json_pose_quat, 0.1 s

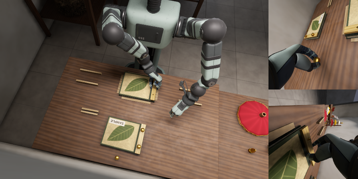R 331 94 34, 57 -1 -82, -1 100 -2, 15, tips 12 21 104, 13 59 105, 5 38 53, -8 36 47. L 473 222 75, 1 0 -100, -82 58 -1, 14, tips 12 -26 104, 19 -53 106, 5 -52 105, -8 -36 47. Base. Camera 802 45 1020, -40 -6 -91, -21 98 2
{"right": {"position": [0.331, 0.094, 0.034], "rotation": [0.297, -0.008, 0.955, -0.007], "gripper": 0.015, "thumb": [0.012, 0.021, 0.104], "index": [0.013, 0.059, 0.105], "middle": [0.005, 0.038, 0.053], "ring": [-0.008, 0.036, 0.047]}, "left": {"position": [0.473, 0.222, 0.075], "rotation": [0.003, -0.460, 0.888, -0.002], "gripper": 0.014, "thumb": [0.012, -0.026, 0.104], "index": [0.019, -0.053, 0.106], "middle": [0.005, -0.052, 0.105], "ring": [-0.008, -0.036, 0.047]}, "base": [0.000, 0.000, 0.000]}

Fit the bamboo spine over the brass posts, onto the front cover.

{"right": {"position": [0.333, 0.093, 0.048], "rotation": [0.297, -0.003, 0.955, -0.006], "gripper": 0.024, "thumb": [0.012, 0.013, 0.104], "index": [0.013, 0.067, 0.105], "middle": [0.005, 0.037, 0.057], "ring": [-0.008, 0.035, 0.050]}, "left": {"position": [0.461, 0.224, 0.088], "rotation": [0.002, -0.388, 0.922, -0.003], "gripper": 0.000, "thumb": [0.014, -0.040, 0.099], "index": [0.019, -0.046, 0.103], "middle": [0.005, -0.046, 0.103], "ring": [-0.008, -0.035, 0.047]}}
